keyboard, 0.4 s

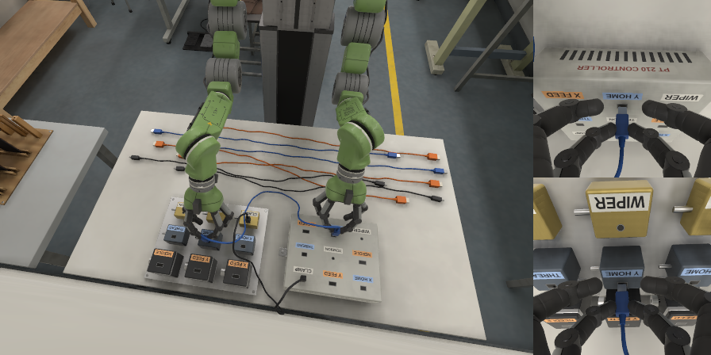R -180 677 192, -7 87 -49, 99 0 -14, 36, tips 18 -26 131, 18 26 131, -18 13 146, -18 -13 146. L 168 658 203, -7 87 -49, 99 0 -15, 36, tips 18 26 130, 18 -26 131, -18 -13 146, -18 14 146. Base. Camera 1580, -2 89 46, 100 3 0

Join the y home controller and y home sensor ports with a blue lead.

R> f7 L> f8
